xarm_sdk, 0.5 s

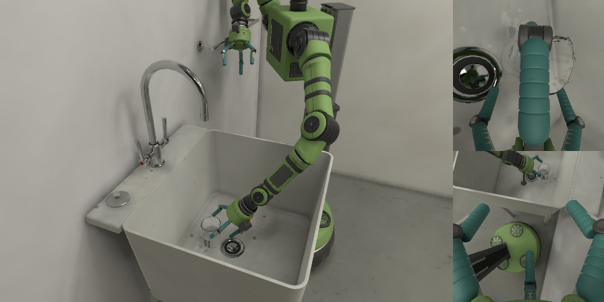R 289 89 1086, 14 67 -73, 96 10 27, 102. L 427 437 615, 64 -12 -75, 74 -14 66, 102. Camera 498 1186 1465, -12 -82 -56, -99 15 -1
right.set_servo_cartesian([288.9, 89.1, 1085.7, 159.5, -38.6, 109.2])
right.set_gripper_position(850)
left.set_servo_cartesian([426.6, 437.1, 615.4, 139.0, -0.1, 79.4])
left.set_gripper_position(850)

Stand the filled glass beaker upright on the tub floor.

right.set_servo_cartesian([288.8, 89.1, 1085.7, 159.5, -38.7, 109.2])
left.set_servo_cartesian([442.9, 434.3, 598.2, 139.1, -0.2, 79.5])
